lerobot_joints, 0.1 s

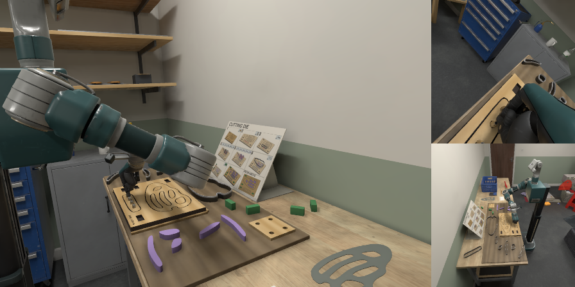R joints 59 9 -93 112 59 -57 -2, 261 211 57, 1 0 -100, -25 97 -1, 0, tips 21 44 80, 17 51 125, 6 43 74, -10 40 66, -22 39 60. Torso joints 818. Base. Camera 108 -782 416, 46 87 -19, 88 -48 -5
{"j1.pos": 58.9, "j2.pos": 9.5, "j3.pos": -93.4, "j4.pos": 112.0, "j5.pos": 59.2, "j6.pos": -57.2, "j7.pos": -2.3, "grip.pos": 0, "thumb_x.pos": 21.3, "thumb_y.pos": 44.2, "thumb_z.pos": 80.5, "index_x.pos": 16.7, "index_y.pos": 50.8, "index_z.pos": 125.5, "middle_x.pos": 6.0, "middle_y.pos": 43.4, "middle_z.pos": 74.4, "ring_x.pos": -10.0, "ring_y.pos": 40.3, "ring_z.pos": 66.0, "little_x.pos": -22.3, "little_y.pos": 38.7, "little_z.pos": 60.2, "t1.pos": 818.1, "forward.pos": 0.0, "left.pos": 0.0, "turn_left.pos": 0.0}

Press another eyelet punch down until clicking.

{"j1.pos": 59.2, "j2.pos": 9.4, "j3.pos": -93.1, "j4.pos": 112.5, "j5.pos": 59.5, "j6.pos": -57.6, "j7.pos": -1.9, "grip.pos": 0, "thumb_x.pos": 20.9, "thumb_y.pos": 44.0, "thumb_z.pos": 80.7, "index_x.pos": 16.7, "index_y.pos": 49.8, "index_z.pos": 125.5, "middle_x.pos": 6.0, "middle_y.pos": 43.2, "middle_z.pos": 74.5, "ring_x.pos": -9.9, "ring_y.pos": 39.7, "ring_z.pos": 66.0, "little_x.pos": -22.4, "little_y.pos": 38.7, "little_z.pos": 60.9, "t1.pos": 818.3, "forward.pos": 0.0, "left.pos": 0.0, "turn_left.pos": 0.0}
